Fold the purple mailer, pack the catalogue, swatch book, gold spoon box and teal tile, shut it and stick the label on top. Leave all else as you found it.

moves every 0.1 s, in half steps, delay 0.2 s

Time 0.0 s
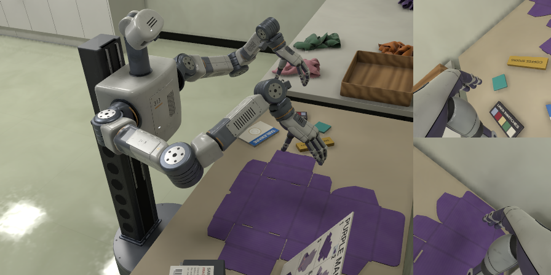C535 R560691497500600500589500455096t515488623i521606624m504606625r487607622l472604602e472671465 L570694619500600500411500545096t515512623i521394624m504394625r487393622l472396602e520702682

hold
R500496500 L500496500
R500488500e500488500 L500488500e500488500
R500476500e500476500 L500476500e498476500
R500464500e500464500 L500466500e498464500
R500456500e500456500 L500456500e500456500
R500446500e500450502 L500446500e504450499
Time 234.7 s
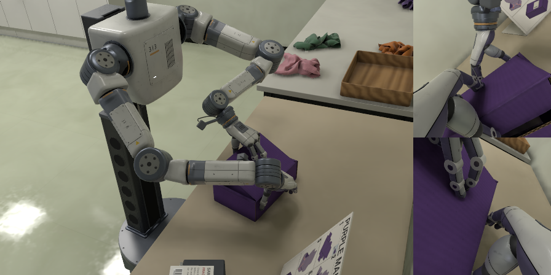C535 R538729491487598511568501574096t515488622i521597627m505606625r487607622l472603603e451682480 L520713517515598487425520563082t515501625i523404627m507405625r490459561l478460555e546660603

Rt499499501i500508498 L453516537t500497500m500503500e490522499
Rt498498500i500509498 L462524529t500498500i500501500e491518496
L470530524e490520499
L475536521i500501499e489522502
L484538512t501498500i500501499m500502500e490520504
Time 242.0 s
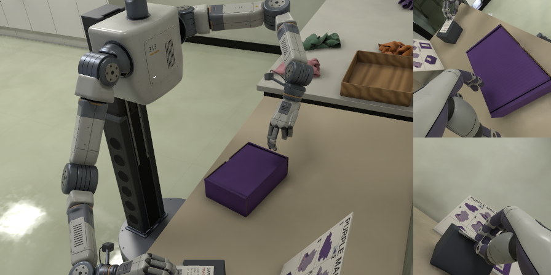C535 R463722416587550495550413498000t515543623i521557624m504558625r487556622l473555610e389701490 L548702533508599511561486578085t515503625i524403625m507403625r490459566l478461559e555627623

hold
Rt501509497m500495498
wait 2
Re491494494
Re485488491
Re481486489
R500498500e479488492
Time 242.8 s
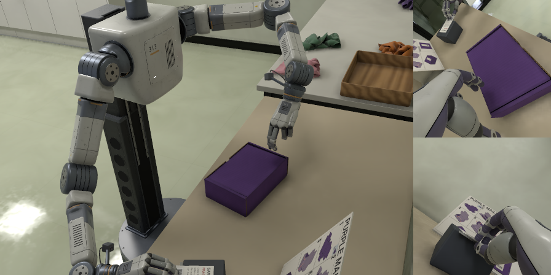C535 R463722416587550495549413498000t515543623i521557624m504558625r487555622l473555610e389700490 L548702533508599511561486578085t515503625i524403625m507403625r490460566l478461559e555627623

R500482500e476490496
R499456498e474492500
R497426499e465488501
R498406501i499495498r500499500e460482500
R498398501i499494498l500499500e461476494
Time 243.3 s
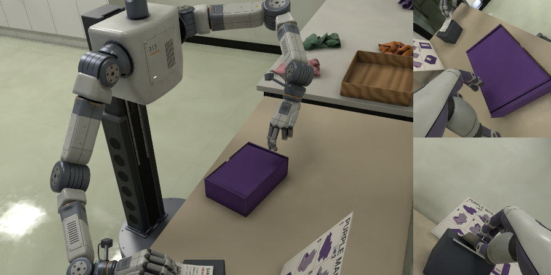C535 R463716415586550495550413497000t516545623i521557624m504556625r487553621l473555610e383697489 L549702533508599511561486578085t515503625i524403625m507403625r490460566l478461559e555627622

R507410515500502500500e463484505
R521442541500508500500t501507498e464504533
R533474571502514499500e467520559
R541488587501516497500e470526571
R544492595499516498500e476522570
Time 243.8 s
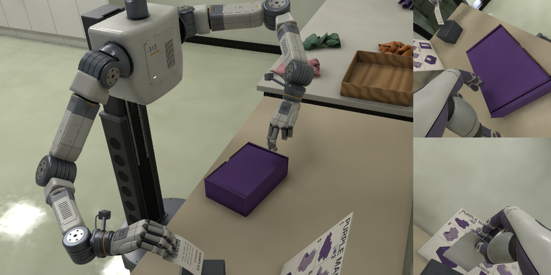C535 R466696421586551492551414495000t515545623i520556625m504556625r487552621l473554610e373694491 L548702533508599511561486578085t515503625i524403625m507403625r490460566l478461559e555627622

R546496599499516498500e479518568
R548496598500516500500
R547498596500514500500
R547496596500514500500
R546498594499516498500e484498527
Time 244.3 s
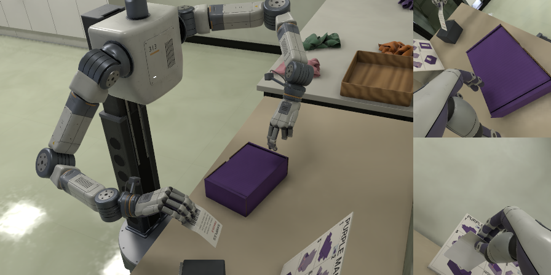C535 R478694446584550479549414488000t515545623i520557625m504556625r487552621l473554610e365699508 L548702533508599511561486578085t515503625i524403625m507403625r490460566l478461559e555626622

R547498596499516498500
R547500596500516500500i500493497m500496498
R547498596500514500500
R546500594500514500500e520508483
R546502594500516500500e542534514
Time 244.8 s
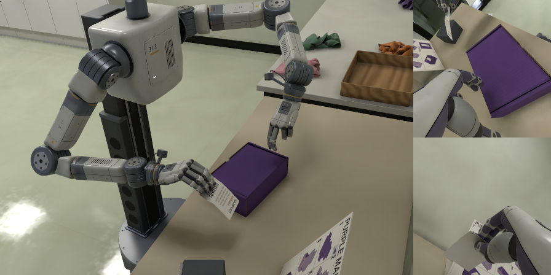C535 R490693471580550467546413482000t515545623i521556624m504556625r487552621l473554610e361697513 L548702533508599511561486578085t515503625i524403625m507403625r490460566l478461559e555627622

R548502598500516500500e555550546
R547502596500516500500e563554569
R547504596502514499500e566550588
R548506595502514499500e568542596
R550506596500514500500e570532569
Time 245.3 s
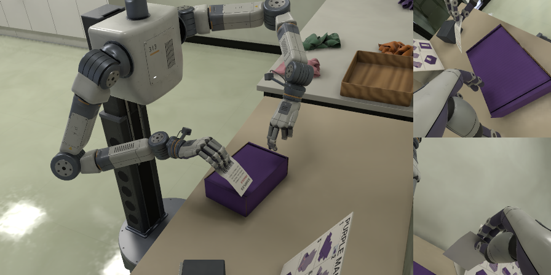C535 R502694495575550456543413475000t515545623i521556624m504556625r487552621l473554610e372706519 L548702533509599511561486578085t515503625i524403625m507403625r490460566l478461559e555627622

R545506590500516500500e570524531
R537508573500516500500e565518506
R525508550500512500500e549512499
R512504526e525506498
hold
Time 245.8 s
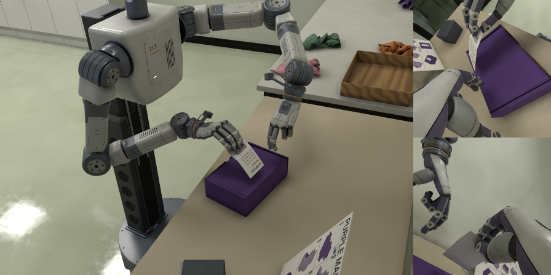C535 R513695517568549446538413469000t515545623i521556624m504556625r487552621l473554610e390714534 L549702533508599511561486578085t515503625i524403625m507403625r490459566l478461559e555627622

hold
Rt500507498i500493498
R502512496e500500488
R505532492501500502500e500498474
R500548496e493498474 L489504490
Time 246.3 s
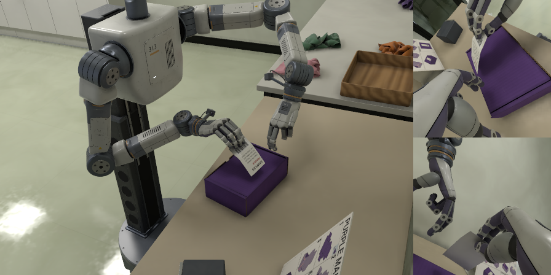C535 R513696519567549445538413468000t515545623i521556625m504556625r487552621l473554610e393715533 L548702533509599511561486578085t515503625i524403625m507403625r490460566l478461559e555627622

R489552505 L465510470e496494464
R481550515 L437518457
R477546519t500508497i499492497m501495499l500499500 L419524454
R477540517 L419530462
R483532514 L434532471500500500500e490502454
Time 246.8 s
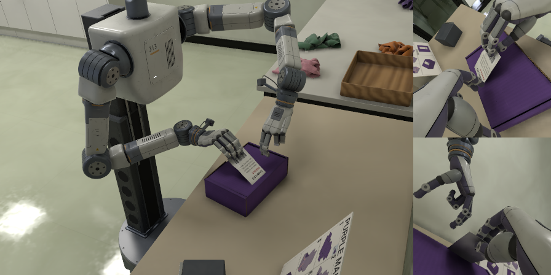C535 R511708520567550445539413468000t515545624i521556625m504556625r487552621l473554610e391714529 L540705527509599511561486578085t515503625i524403625m507403625r490460566l478461559e555626617

R489520509 L454542484e492510465
R496510505 L475560497e495524477
L489558505
L496534505
Rt502515494i500496499l499499500
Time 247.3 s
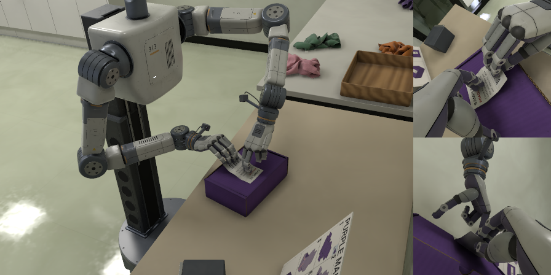C535 R508714523567550445539414468000t515541625i521555624m505555626r487553621l473553610e387713529 L526716522508599511561486578085t515503625i524403625m507403625r490460566l478461560e553629606

hold
Li500501500
Rt501508497i500497499m500498499 L500520504507500496500
Rt500501500i500499500m500499500l501501500 Lm499500500
Rt500498500i500502500m500502500r500502500l501503500 Li500500501
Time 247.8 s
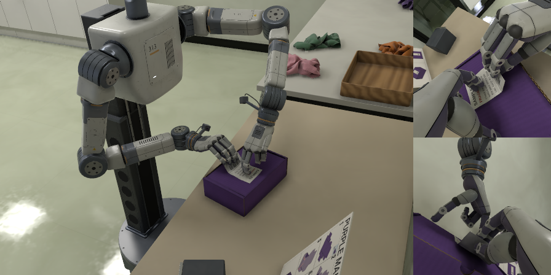C535 R508714523567550445539414468000t514542624i521554625m505554626r487553621l472552610e387713529 L526717522506599508561490579084t515503625i524404625m507404625r490460566l478461560e553631608

Rt500496500i500504500m500504500r500504500l501505500
Rt500489500i500510500m500510500r500509500l500513500
Rt500490499m500508500r500510500
Rt501491499i500505501 Lm500500501
Rt501495498 L503518505
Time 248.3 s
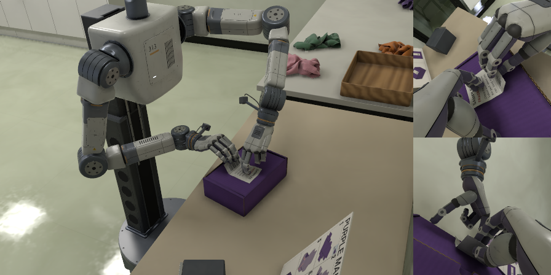C535 R508714523567550445539413468013t514533625i521561625m505561626r487559621l473561610e387713529 L526717522506599508561490579084t515503625i523404626m506404624r490460566l478461560e553631608

Li500499500
Rt501501499 Lm500499502
R498500501t501503500
R493500507t501504500m499500500 Li501498499
R486500511t501505500 Lm500499502
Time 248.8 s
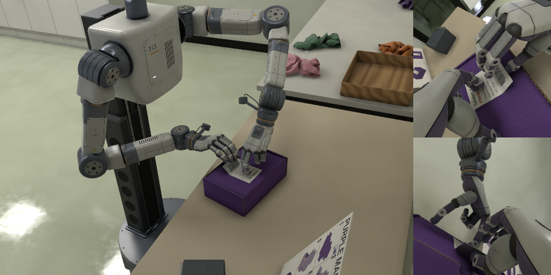C535 R508714523567550445539413468024t515524624i521563626m505564626r487564621l473566610e387713529 L526717522507599508560489579084t515503625i524404626m506404624r490460566l478461560e553631607

R480500517t501506499
R475494523t500507499 Lm499498503
R468486528t500507499 Li499501500
R464480533t500508499
R462480534t500509498
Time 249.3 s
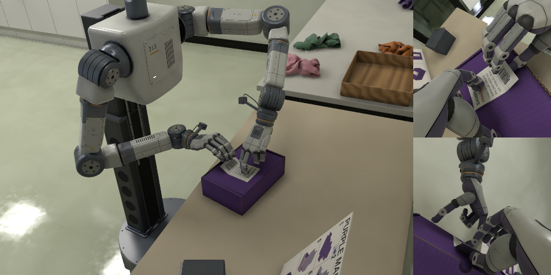C535 R504714526567550445538413468024t516525625i521563626m504564626r487564621l473566610e385712530 L525717522507599508561490578084t515503625i524402625m509405625r490460566l478461560e553631607

R470486524t500503500 Lm496496503
R490496506t499498501 Lm496497502
Rt499497501 Lm496497502
hold
R505502497 Lm495496502
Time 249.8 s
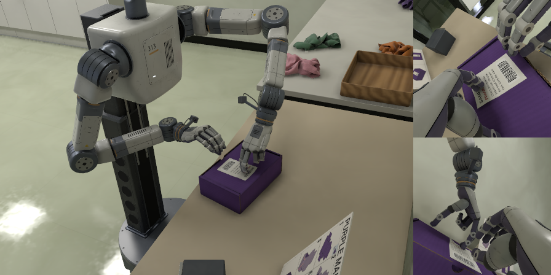C535 R497710532567550445539413468018t515531625i521563626m504564626r487564621l473566610e378710533 L525716522507599508561490578084t515503625i523403625m508405626r490460566l478461560e553631607

hold
Lm495495501
R507504496
R508504495
hold
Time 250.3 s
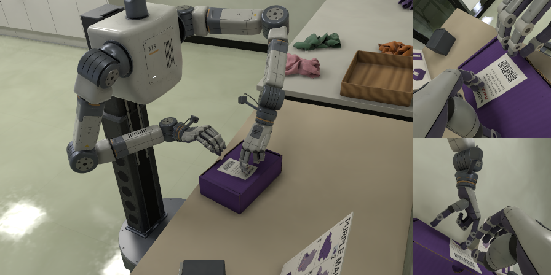C535 R497710532567550445539413468019t515530625i521563626m504564626r487564621l473566610e379710533 L525716522507599507561490578085t515503625i523403625m505403625r490460566l478461560e553631608

hold
Lm499499502
hold
R488506508 L507518503m500500502
R463512528e473490498 L504512500
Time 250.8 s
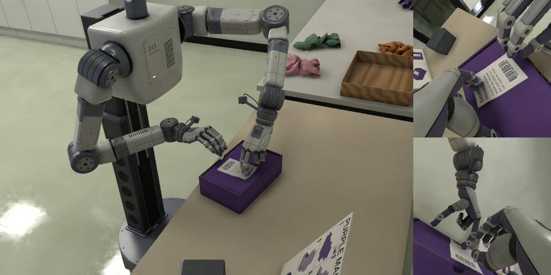C535 R498710531567550445539413468019t515530625i521563626m504564626r487564621l473566610e379710533 L525717522507599507561490579086t515503625i523403625m504401625r490460566l478461560e553631608

R459534536 L502510499m500501502
R476568525 Lm500501502
R497584507 Lm501501502
R513576491
R516554488 L490512514m501500501
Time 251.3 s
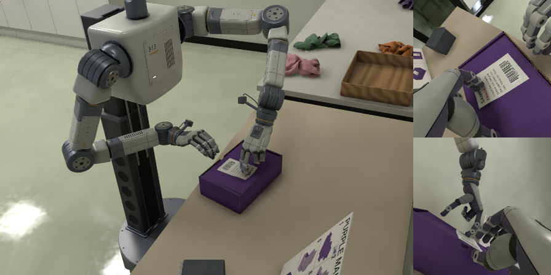C535 R491720537567550445539413468019t515530625i521563626m504564626r487564621l473566610e375709533 L525716521508599508561489579085t515503625i523403625m505403626r490460566l478461560e553630607

R509526492 L462514536
Ri500502500 L436516555e499468503
L425516564e497458499
Ri500503500m501502500 L447504555m503499500e498460504
L493482533e501474516
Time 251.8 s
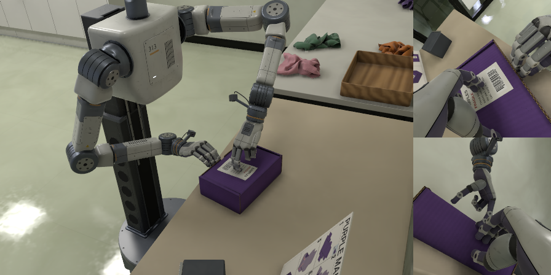C535 R493729536567550445538413468018t515530625i521562625m504563625r487564621l473566610e378710533 L516716528508599508560488579084t515503625i523403625m504404626r490460566l478461560e553626608

Ri500503501 L541472505m503500500e506492527
L578478481m500500499e507518522
L583494471e505534508
Ri501503501 L569506468e502536496
L543518475e500528488
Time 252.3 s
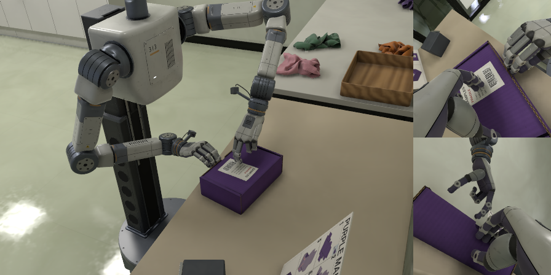C535 R493729536567550445539413468019t515530625i521563625m505564625r487564621l473566610e378710533 L522713531508599511560486579085t515503625i523403625m507403626r490460566l478461560e554622613

Rm499499500 L520528487
L490526506
L458516531
Ri500502500 L435514554e501472513
L422512564e499458510
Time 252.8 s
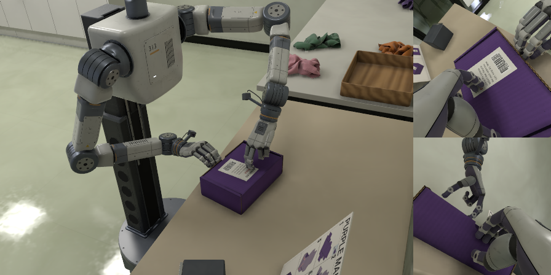C535 R493729536567550445539414468019t515530625i522564626m504564625r487564621l473566610e378710533 L528716528508599510560487579084t515503625i523403625m505404624r490460566l478461560e554629612

L433500547e495460496
L462480508m502498502
L493470459m502499501
Ri499501500 L515478424m500501500
L527496409
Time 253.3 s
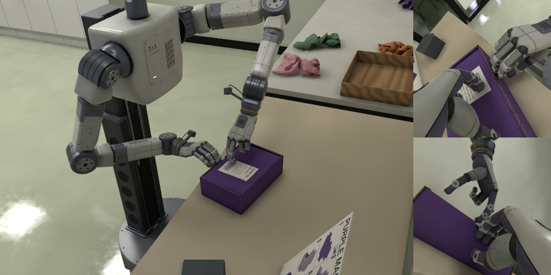C535 R493729536567550445539413468019t515530625i521565625m504564625r487564621l473566610e378710533 L514714536509599511560486579085t515503625i523403625m507403626r490460566l478461560e554621613

L536506411e486536445
Ri500500501 L530516436e487534454
L517526470e493526478
L490526506e498510494
L458518534e502484506
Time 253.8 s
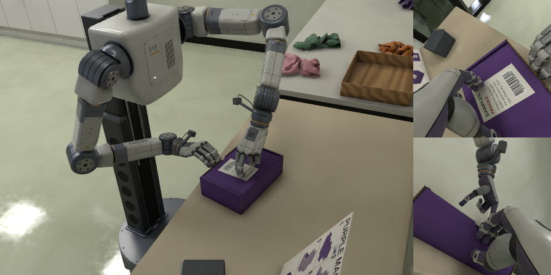C535 R493729536567550445539414468019t515530625i521564625m504564625r487564621l473566610e378710533 L521715516508599512560486578084t515503625i523403625m506404625r490460566l478461560e551628600

L435514554m501498501e499466503
Ri500501500 L422514564e496458498
L437496557e494456499
L470468535m502497501e498456511
L513448527m502499501
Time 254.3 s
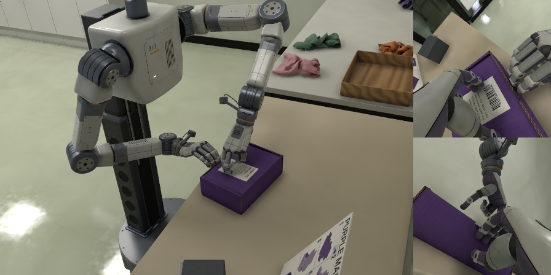C535 R493729536567550445539413468019t515530625i521564626m504564625r487564621l473566610e378710532 L508717526508599509560487579084t515503625i523403625m505405625r490460566l478461560e550623601

Ri501501500 L551450539m500501500
L572462554
L580464558e517498598
Ri500501500 L562474546
L530486521
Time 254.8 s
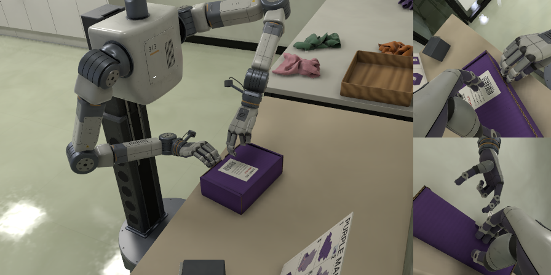C535 R493729536567550445539414468019t515530625i521564626m504563625r487564621l473566610e378710533 L517706537509599511560486579085t515503625i523403625m507403626r490460566l478461560e553616614

hold
hold
Ri499500500
hold
hold
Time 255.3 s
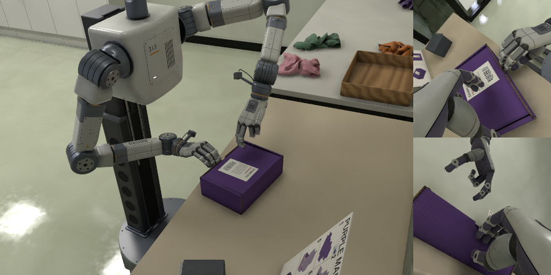C535 R493729536567550445539414468019t515530625i521564625m504563625r487564621l473566610e378710533 L523703541508599511560486578084t515503625i523403625m506404625r490460566l478461560e554616624

R498500504
Ri501500500
hold
hold
R480488510 L517484520497494502500t500507499i500493500m500492500
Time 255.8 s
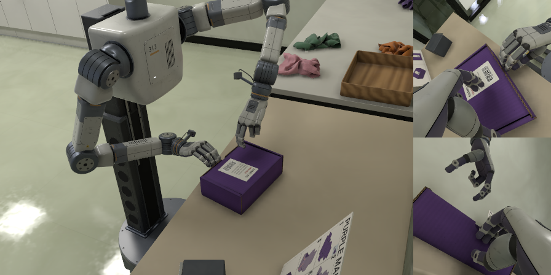C535 R493729536567550445539414468019t515530625i521564625m504564625r487564621l473566610e378710533 L523703541509599511560486578084t515503625i523403625m506404625r490460566l478461560e554616624

R461476513500498500500t500494499i500505500m500506500r500505500l500505500e466484491 L536468541493488504500t500509498m500490500
R449466490502494503500t500483499i500517500m500517500r500516500l500515500e449474464 L551464562492484505500
R449462457503490505500t500472500i500528500m500527501r500525501l499524499e439462437 L558472572492484505500t500504499i500497499
R448462429504488507500t500466500i500535499m500533501r501529502l498527495e435450416 L561478573493484504500
R448462415504488507500t500473499i500527498m500526500r501523500l500520494e438438402 L563482569493484504500
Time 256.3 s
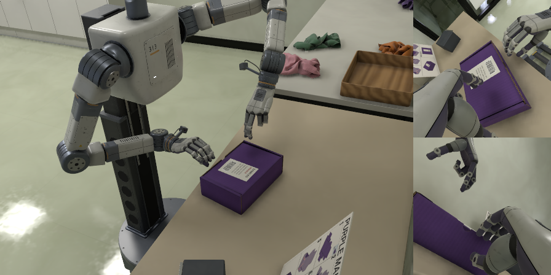C535 R485724535567552448541415468039t515520624i521574626m504574625r487574621l473576610e372707530 L531698550505600507553492584096t515511623i523396625m506394626r490460566l478461560e554616637

R446464408503488505500t500484498m500517499r500515499l500513495e443424392 L555486560493484504500
R448464407503490505500r500510498l501506497e451410386 L541490550493486504500
R450466406504490507500l500503498e463396382 L523494528495490503500
R452470405504488507500r500504500l500503498
R452472402503488508500
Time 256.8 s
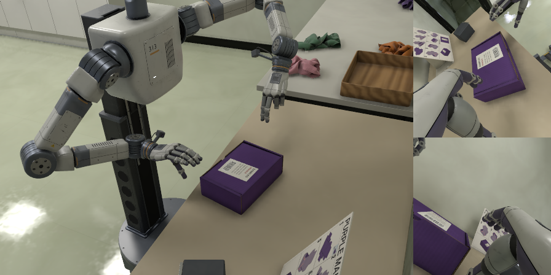C535 R471714513570558457549418470096t515488623i522606624m504606625r488604622l472602603e356689504 L544694566500600500542500591096t515512623i524394624m506394625r490460566l478461560e549620662

R453472404502490506500
R461476420503490505500
R470482438503490505500
R485490465500494504500 L501500502
R493498485
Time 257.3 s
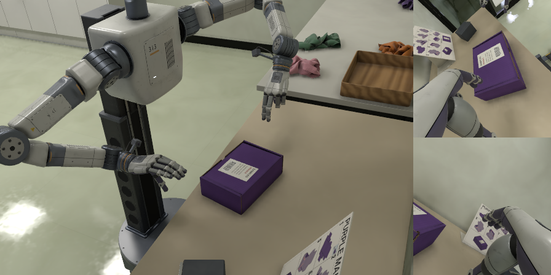C535 R460707491570563468557423473096t515488623i522606624m504606625r488607622l472604602e356653472 L545694566500600500541500591096t515512623i524394624m506394625r490460566l478461560e548620664

R498500497
hold
hold
hold
hold
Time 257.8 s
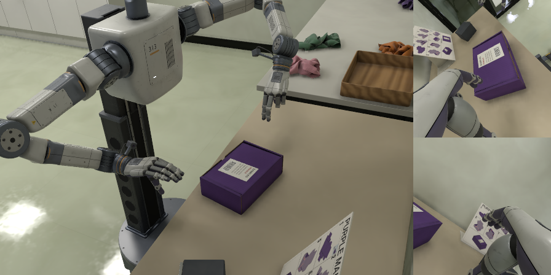C535 R458706488570564469559423474096t515488623i522606624m504606625r488607622l472604602e361643466 L545693566500600500541500591096t515512623i524394624m506394625r490460566l478461560e548620664

hold
hold
hold
hold
hold
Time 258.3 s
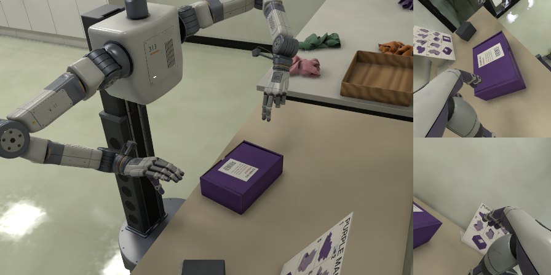C535 R458706488570564469559423474096t515488623i522606624m504606625r488607622l472604602e361643466 L545694566500600500541500591096t515512623i524394624m506394625r490460566l478461560e548620664

hold
hold
hold
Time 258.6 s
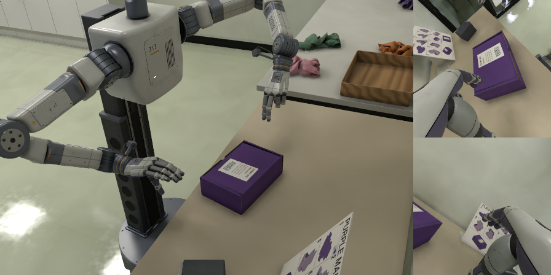C535 R458706488570564469559423474096t515488623i522606624m504606625r488607622l472604602e361643467 L545694566500600500541500591096t515512623i524394624m506394625r490460566l478461560e548620664

hold
hold
hold
hold
hold
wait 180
done
